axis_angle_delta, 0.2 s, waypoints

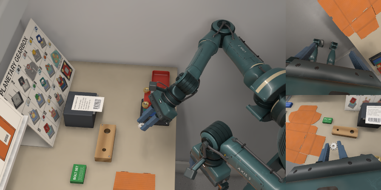R 410 -412 152, 70 -13 -71, -19 -98 0, 26. L 410 -73 246, 0 0 -100, 0 -100 0, 110. Base. Camera 907 387 1268, -36 -59 -72, -86 51 2

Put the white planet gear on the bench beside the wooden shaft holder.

right position: 0.1 1.0 0.2; rotation: 0.24 0.08 0.97 0.6; gripper: 1.5
left position: 0.0 0.0 0.0
base: 0.0 0.0 0.0
